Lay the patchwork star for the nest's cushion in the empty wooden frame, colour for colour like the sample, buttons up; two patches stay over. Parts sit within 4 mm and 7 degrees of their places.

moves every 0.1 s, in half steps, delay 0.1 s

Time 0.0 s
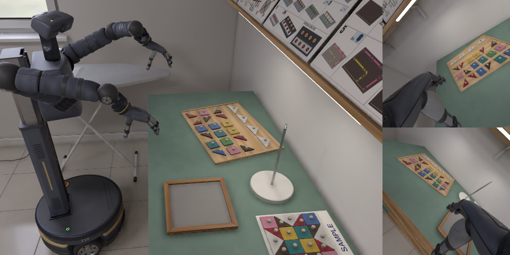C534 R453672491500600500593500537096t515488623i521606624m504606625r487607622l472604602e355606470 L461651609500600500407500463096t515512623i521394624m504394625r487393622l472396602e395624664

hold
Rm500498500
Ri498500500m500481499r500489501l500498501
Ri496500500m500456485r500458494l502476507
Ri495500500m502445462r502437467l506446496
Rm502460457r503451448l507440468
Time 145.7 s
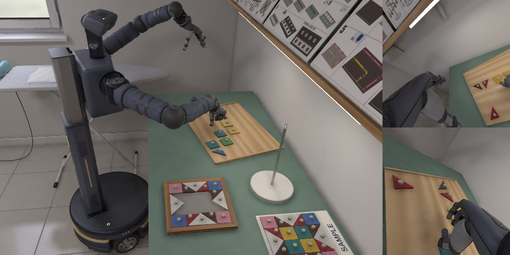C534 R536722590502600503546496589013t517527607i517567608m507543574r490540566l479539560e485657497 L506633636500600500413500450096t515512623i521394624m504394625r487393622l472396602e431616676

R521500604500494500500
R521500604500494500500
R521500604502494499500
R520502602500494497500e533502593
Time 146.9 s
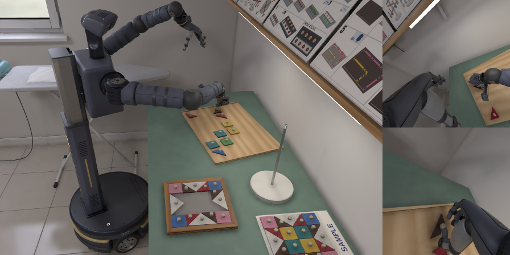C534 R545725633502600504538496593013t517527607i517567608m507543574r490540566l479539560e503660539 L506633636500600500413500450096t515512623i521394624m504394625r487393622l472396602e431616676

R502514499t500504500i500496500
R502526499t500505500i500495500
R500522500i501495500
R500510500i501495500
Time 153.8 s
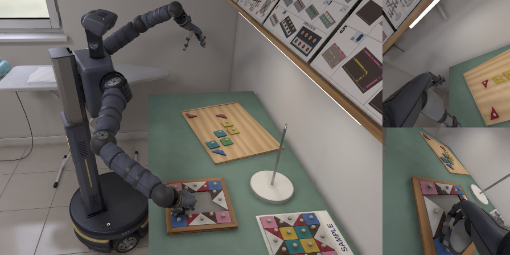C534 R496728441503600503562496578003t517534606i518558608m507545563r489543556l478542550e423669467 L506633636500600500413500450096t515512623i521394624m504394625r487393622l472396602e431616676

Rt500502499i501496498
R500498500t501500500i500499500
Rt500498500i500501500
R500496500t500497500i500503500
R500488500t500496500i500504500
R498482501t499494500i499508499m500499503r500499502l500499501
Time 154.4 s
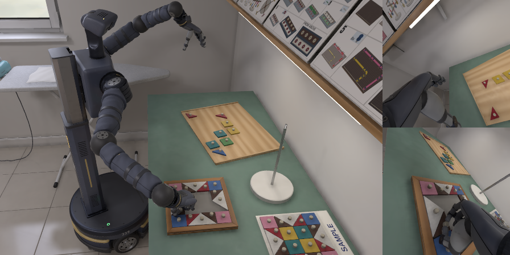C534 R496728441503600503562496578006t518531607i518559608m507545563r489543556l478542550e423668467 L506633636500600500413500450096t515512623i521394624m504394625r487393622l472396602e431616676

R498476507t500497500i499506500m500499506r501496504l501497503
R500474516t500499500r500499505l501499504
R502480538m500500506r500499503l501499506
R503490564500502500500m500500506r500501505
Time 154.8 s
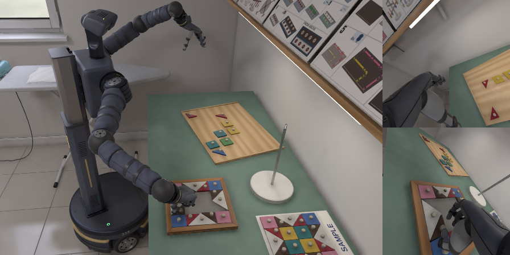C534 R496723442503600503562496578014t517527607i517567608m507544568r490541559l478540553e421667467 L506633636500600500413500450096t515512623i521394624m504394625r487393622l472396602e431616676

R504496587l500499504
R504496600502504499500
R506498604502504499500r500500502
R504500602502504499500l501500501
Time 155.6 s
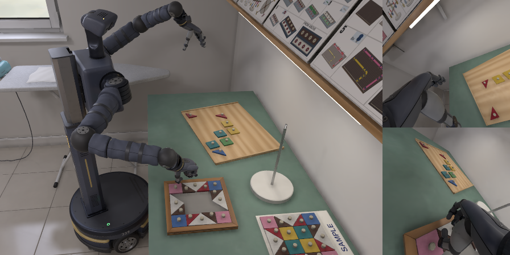C534 R498722482503600503566496575013t518527607i517567608m507544574r490541566l479539560e405664468 L506633636500600500413500450096t515512623i521394624m504394625r487393622l472396602e431616676

R503498604
R506498604503504500500
R506500604
R506500604500504500500
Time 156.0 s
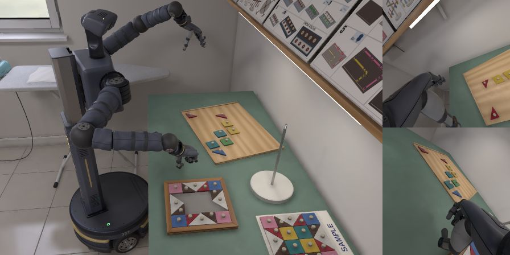C534 R498722504503600503568496574013t518527607i517567608m507544574r490540566l479539560e407660467 L506633636500600500413500450096t515512623i521394624m504394625r487393622l472396602e431616676

R506500604
R506500604502504499500e557484495
R506500604502504499500e564498497
R506498604500504500500e578504501
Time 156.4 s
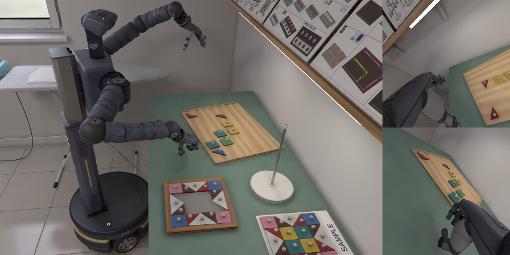C534 R499722526503600503569496572013t518527607i517567608m507544574r490540566l479539560e418654466 L506633636500600500413500450096t515512623i521394624m504394625r487393622l472396602e431616676

R506498604500504500500e585510503
R506498604502504499500e593516509
R504500602500504500500e604516518
R506500604500504500500
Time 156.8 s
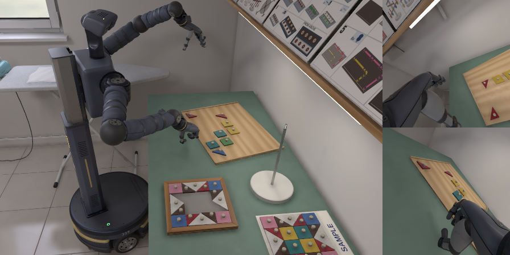C534 R500722549503600503571496570013t518527607i517567608m507544574r490540566l479539560e436656467 L506633636500600500413500450096t515512623i521394624m504394625r487393622l472396602e431616676

R506500604500506500500
R506498604
R506498604502504499500
R506500604502504499500e616498579
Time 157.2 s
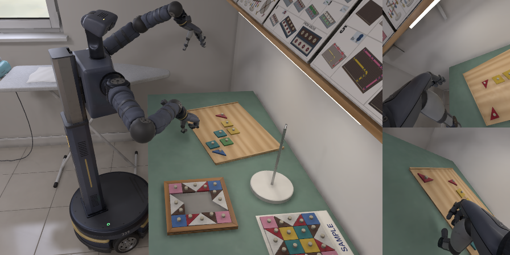C534 R501722571503600502573496568013t518527607i517567608m507544574r490540566l479539560e461658477 L506633636500600500413500450096t515512623i521394624m504394625r487393622l472396602e431617676

R506500604500504500500e610496593
R506498604500504500500e599496602
R506500604500504500500e586500605
R506502601502504499500e572502604
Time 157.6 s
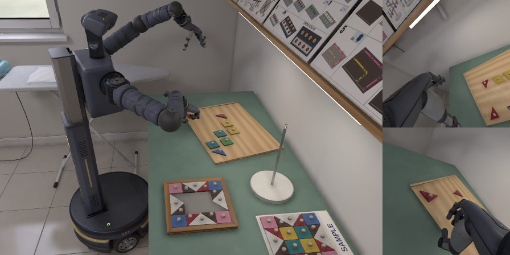C534 R503722593503600502575496566013t518527607i517567608m507544574r490540566l479539560e485658496 L506633636500600500413500450096t515512623i521394624m504394625r487393622l472396602e431616676

R504510590e556504597
R502516575500502500500e540512582
R501514550500502500500e523514557
R501510528e512508532
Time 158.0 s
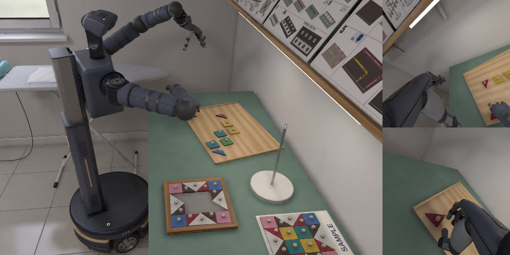C534 R503724613503600502576496564013t518527607i517567608m507544574r490540566l479539560e497659517 L506633636500600500413500450096t515512623i521394624m504394625r487393622l472396602e431616676

R499504511e505504514
Re501500504
hold
hold
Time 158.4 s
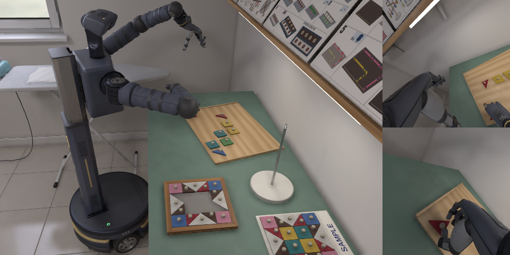C534 R503725617503600502577496564013t518527607i517567608m507544574r490540566l479539560e499660522 L506633636500600500413500450096t515512623i521394624m504394625r487393622l472396602e431616676

R500514500t500504500i501495500
R500526500t500505500
R500522500i501495500
R500512500i500495500
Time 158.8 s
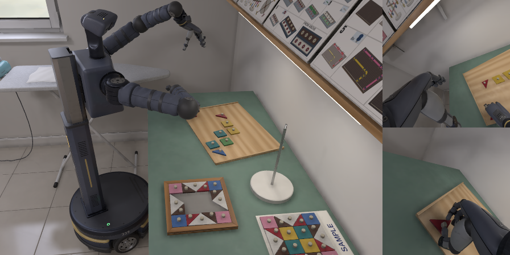C534 R503727617503600503577496564008t518530607i518563608m507544574r490540566l479539560e499662522 L506633636500600500413500450096t515512623i521394624m504394625r487393622l472396602e431616676

Rt500501500i500495500
Rt500502500i500495500
Rt500499499i500499499
Rt501502498i501497498m500500499r500500499l500500499
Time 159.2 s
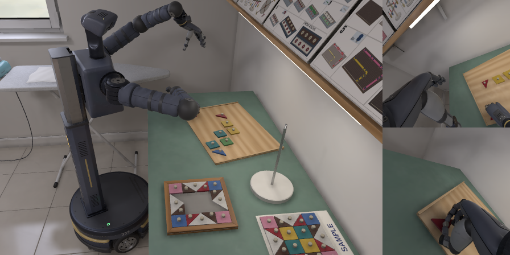C534 R504729617503600503577496564004t517532607i518558609m507544574r490540566l479539560e499662522 L506633636500600500413500450096t515512623i521394624m504394625r487393622l472396602e431616676

Rt501504497i501495496m500500497r500500497l500500497
R500498500t501505498
R500490500t500505498i501494497m500500497r500500497l501500497
R500478500m500500497r500500497l501501497
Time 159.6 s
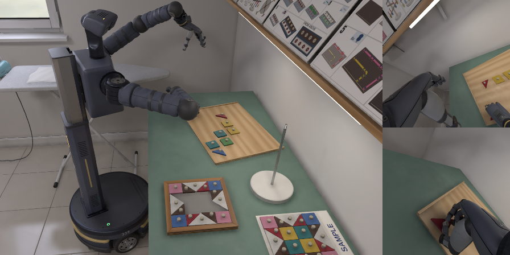C534 R504729617503600503577496564003t518533606i518558607m507544571r490540564l479539557e499662522 L506633636500600500413500450096t515512623i521394624m504394625r487393622l472396602e431616676

R500468494m500500497r500500497
R502464487500502500500i501493497m500500497r500500497l500500498
R505468466m500500497r500500497l500500498
R508474442500502500500e473482436
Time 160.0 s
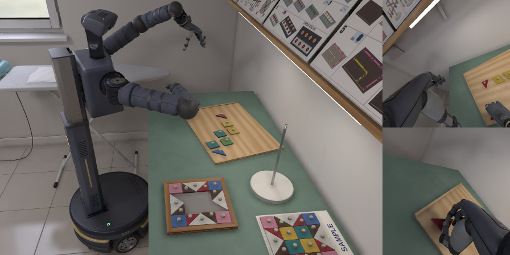C534 R504723616504600503577496564003t518534606i518558608m507544568r490540560l479540554e498660520 L506633636500600500413500450096t515512623i521394624m504394625r487393622l472396602e431616676

R511486416500504500500m500500497r500501498l500501498e456488413
R514494397500506500500e440492398
R515500392500506500500
R515500392500506500500m500501499r499501499l500501499
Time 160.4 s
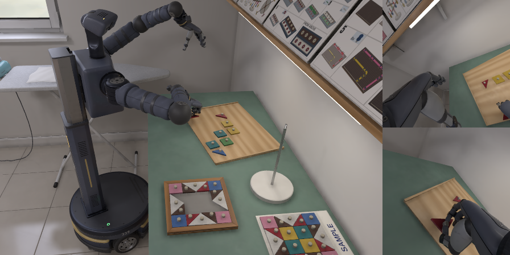C534 R506720599504600503579495561003t518534606i518558608m507544564r490541557l479541552e489657502 L506633636500600500413500450096t515512623i521394624m504394625r487393622l472396602e431616676

R515500392
R515500392498504501500
R515500392498506501500r500502499
R516500391500506500500
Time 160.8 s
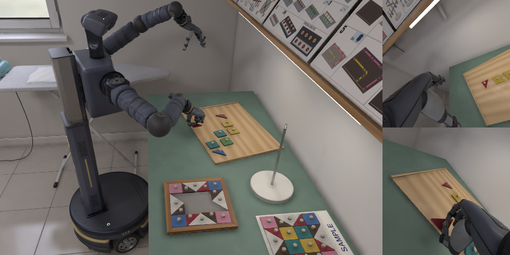C534 R510720575504600502581495559003t518534606i518558608m507545563r490542557l478542551e470658482 L506633636500600500413500450096t515512623i521394624m504394625r487393622l472396602e431616676

R516500391500506500500
R515500392500506500500e403502462
R516500393500506500500e410506470
R517500392500506500500
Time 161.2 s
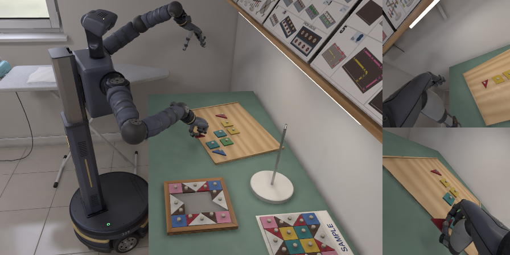C534 R513720552504600502583495555003t518534606i518558608m507545563r490543556l478542551e448658471 L506633636500600500413500450096t515512623i521394624m504394625r487393622l472396602e431616676

R516500391498506501500
R515500392498506501500
R515500392500506500500e447498493
R516500391499506498500e452502494
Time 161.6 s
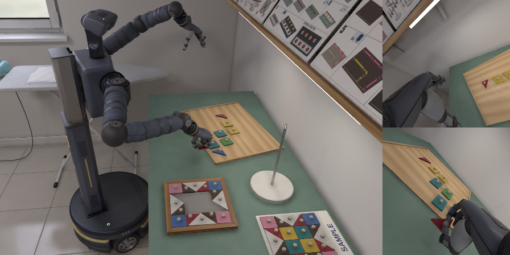C534 R517720529504600502586496551003t518534606i518558608m507545563r490543556l478542551e433657467 L506633636500600500413500450096t515512623i521394624m504394625r487393622l472396602e431616676

R516500391499506498500e463506497
R516500393e472510498
R516500393498504501500e480510499
R516500391498506501500e490516501
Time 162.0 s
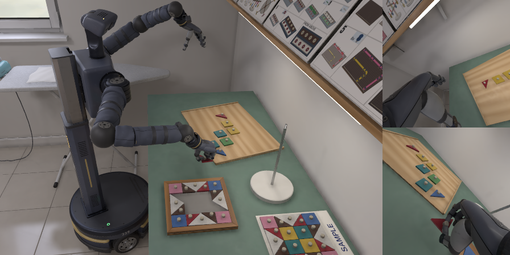C534 R520720505504600502588495547003t518534606i518558608m507545563r490543556l478542551e424658466 L506633636500600500413500450096t515512623i521394624m504394625r487393622l472396602e431616676

R516498391500506500500
R515500392500506500500
R515502392497506500500
R516500393497506500500
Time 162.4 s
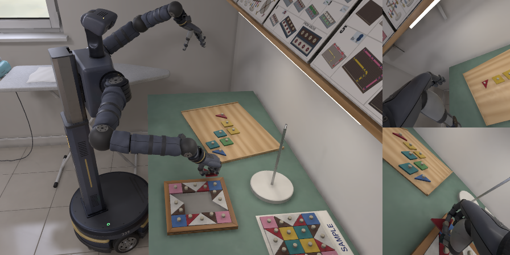C534 R524720482504600502590495544003t518534606i518558608m507545563r490543556l478542551e423661466 L506633636500600500413500450096t515512623i521394624m504394625r487393622l472396602e431616676

R516498393500506500500
R514500395500506500500
R514504406
R511508421497504500500
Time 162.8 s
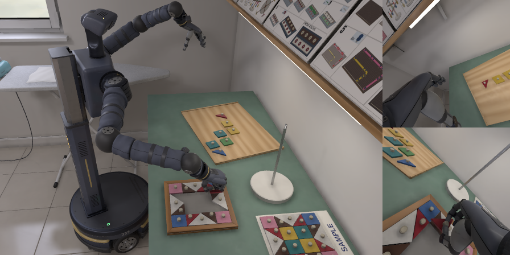C534 R527720459504600502592495540003t518534606i518558608m507545563r490543556l478542551e429664467 L506633636500600500413500450096t515512623i521394624m504394625r487393622l472396602e431616676

R508514445
R504518468
R502518485500502500500
R500514494
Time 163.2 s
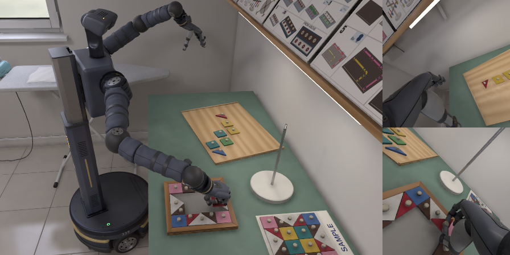C534 R529723446504600502592496538003t518534606i518558608m507545563r490543556l478542551e437665468 L506633636500600500413500450096t515512623i521394624m504394625r487393622l472396602e431616676

hold
R500502500
hold
hold
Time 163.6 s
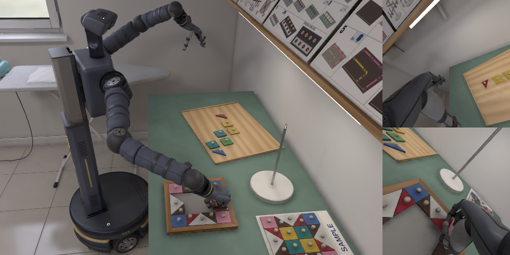C534 R530725445504600502593496538003t518534606i518558608m507545563r490543556l478542551e438666468 L506633636500600500413500450096t515512623i521394624m504394625r487393622l472396602e431616676

hold
R500504500500502500500
R500508500
R498510501
R500510500
R500510500
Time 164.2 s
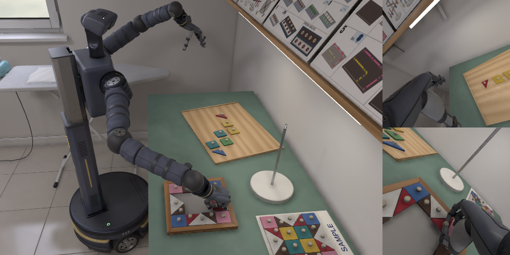C534 R530726445504600502593496537003t518534606i518558608m507545563r490543556l478542551e438666468 L506633636500600500413500450096t515512623i521394624m504394625r487393622l472396602e431616676

R503508500
R507504499
R509502498
R509502498500498500500
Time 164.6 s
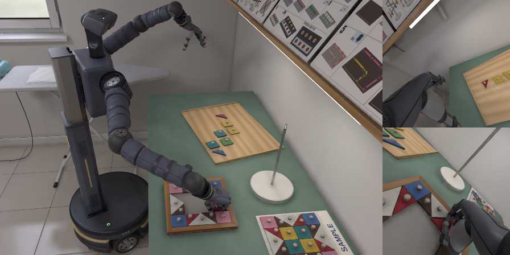C534 R530728445504600502593496537003t518534606i518558608m507545563r490543556l478542551e439667469 L506633636500600500413500450096t515512623i521394624m504394625r487393622l472396602e431616676

hold
hold
hold
R500498500t499503498i501495497
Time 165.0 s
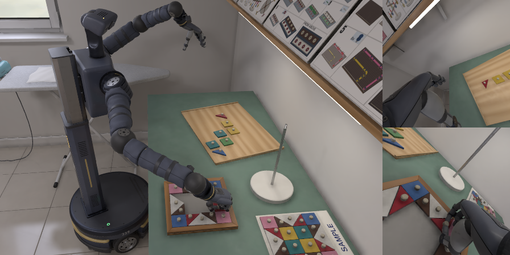C534 R532728445504600502593496538003t518534606i518558608m507545563r490543556l478542551e441667469 L506633636500600500413500450096t515512623i521394624m504394625r487393622l472396602e431616676

Rt500501499i501498499
Rt500499500i500501500
R498496501t500497501i499502500
R498488501t500496500i499503500
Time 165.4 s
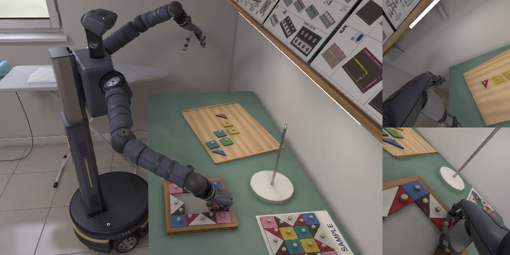C534 R532728445504600502593496538005t518533606i518559608m507545563r490543556l478542551e441667469 L506633636500600500413500450096t515512623i521394624m504394625r487393622l472396602e431616676

R498482501t500495501i499504499
R500476506i499506499m500499505r500498504l500499504
R502474514t499498500i499505500m500499506r500499503l500499503
R504480539m499500506r500498506l501498506
